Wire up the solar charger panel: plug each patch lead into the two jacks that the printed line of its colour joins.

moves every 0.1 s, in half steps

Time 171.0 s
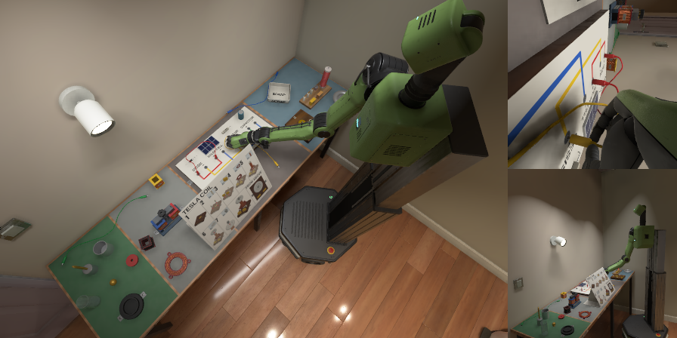C564 R473794440446553565423500436000t517536606i519554609m507543565r490541557e579729416

R504516500t502514492i503486490m500501498
R507518501t503516491i503484489m500501499r500502499
R509522500t503518489i503483488
R510524502t504519488i504481487
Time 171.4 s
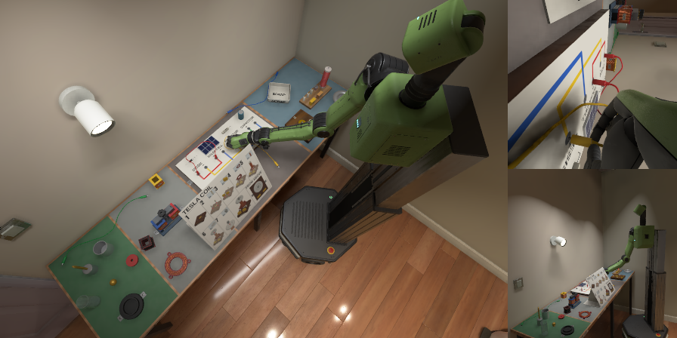C564 R473794440445552565423499436000t516537606i519554608m507545563r490543555e578728416

R512528501t505520487i505480486
hold
hold
hold
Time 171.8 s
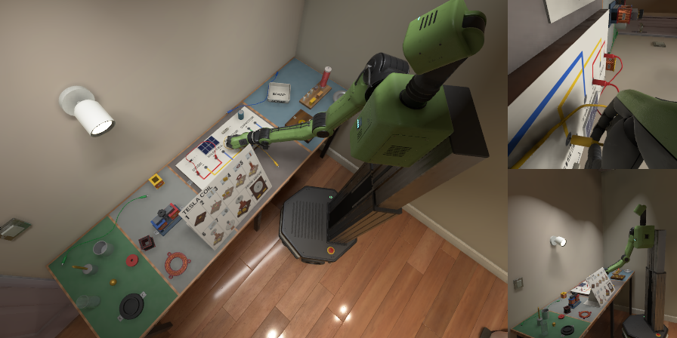C564 R472794439445552565423498436000t515538606i519553607m507545563r490544555e577728417

hold
hold
hold
R515530504
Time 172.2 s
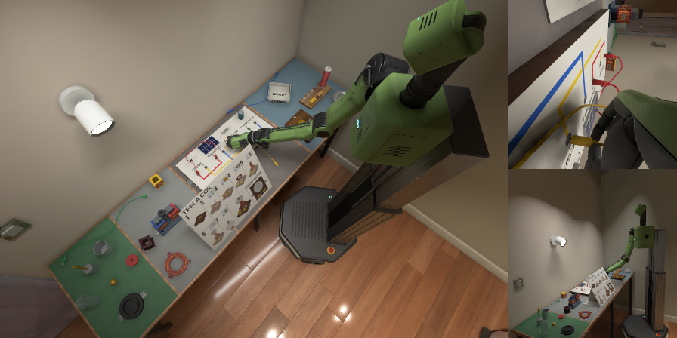C564 R472794439445552565423498436000t515538606i519553607m507545563r490544555e577728417

R516534506
R518538505
R519540507
R519540507
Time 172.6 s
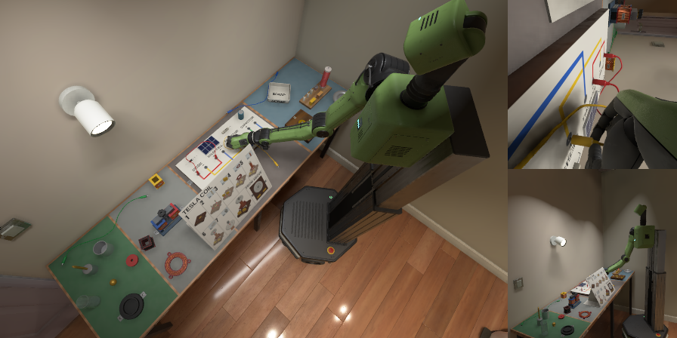C564 R472795440444551565423497436000t515538605i519554607m507545563r490544555e576728417

hold
hold
hold
R515534504
R515536504
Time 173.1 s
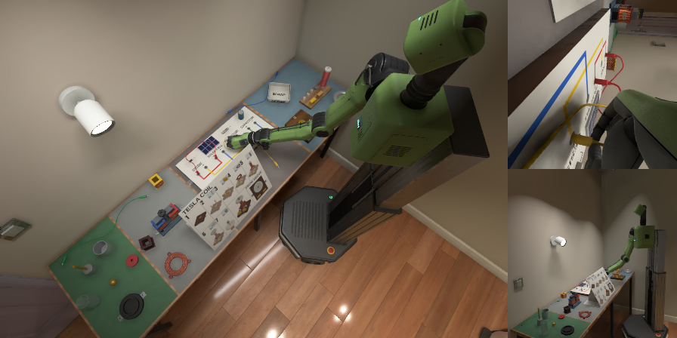C564 R473795440445551565423498437000t515538605i519553607m507545563r490544555e576728417

hold
R515534504
R511518504
R508502503
R505498502
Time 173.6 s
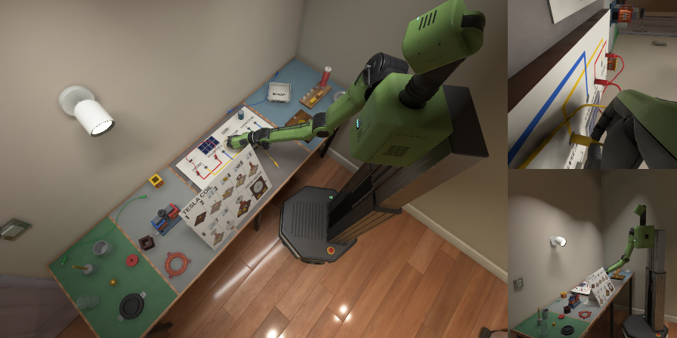C564 R473795440445552565423498437000t516538606i519553608m507545563r490544555e578729417

R505498502
R505498502
hold
hold
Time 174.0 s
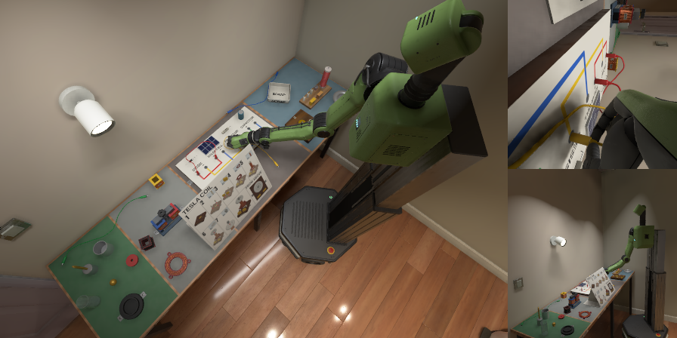C564 R473795440446553565423500436000t517538606i519553608m507545563r490544555e579729417

hold
Rt503517489i504483488m500500501r500499501
R500500500t501507496i501495495m500498503r500498504
Rt500494500i499509499m500499506r500498507
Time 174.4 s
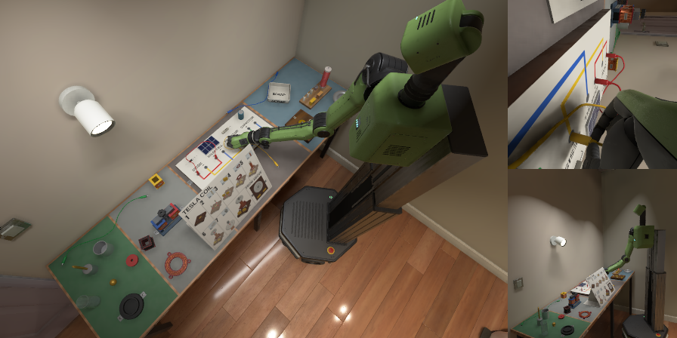C564 R473795440446553565423500436000t518538606i519554608m507543565r490542558e578729417

Rt500490501i498514500m500500509r500500507
R504496494t500488502i498514501r500499506
R508494490i499507500m500500505
R514490483t500498500i500501500r500499502
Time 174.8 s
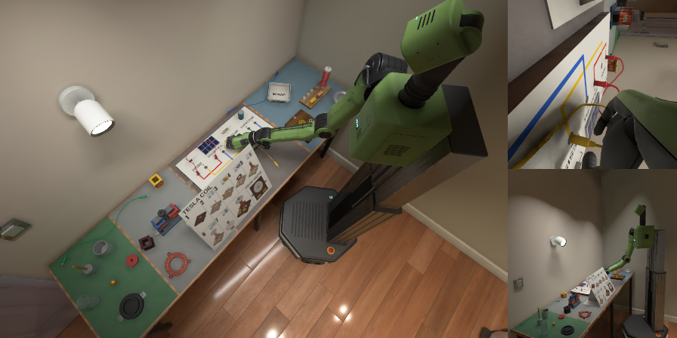C564 R475794439446553565423500436015t518526607i517568607m507543574r490541565e580729416

R515484480498498501500t500500499
R516474477
R516466477
R517460479500498500500
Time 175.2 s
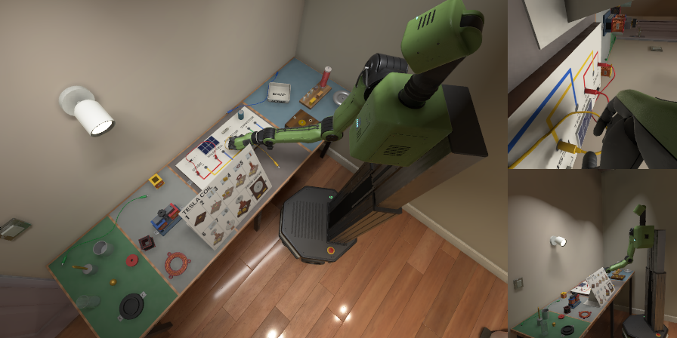C564 R478788434445554564424499435014t518526606i517567608m507543574r490541566e587731413

R514458483
R512462488
R511470491500500500500
R506484495
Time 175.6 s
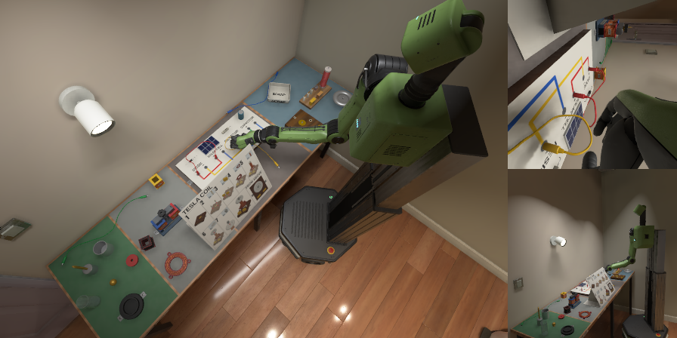C564 R480781432444554563425499434014t518526606i517567608m507543574r490541566e594732411

hold
R500500500500500500500
hold
R502500499
R507494492
